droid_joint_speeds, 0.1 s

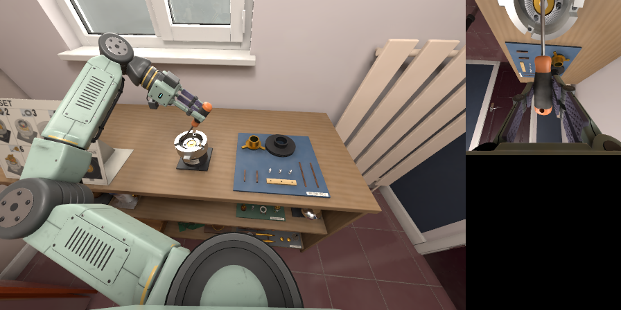R joints -75 94 66 87 41 97 -117, 678 115 233, 1 -74 -67, 100 1 0, 32. Torso joints 593. Base. Camera 235 1 521, 67 1 -74, 1 -100 0

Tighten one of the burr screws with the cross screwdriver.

[0.01, 0.28, 0.01, -0.13, 0.13, 0.21, 0.05, 0.78, 0.000, 0.000, 0.000, 0.00]
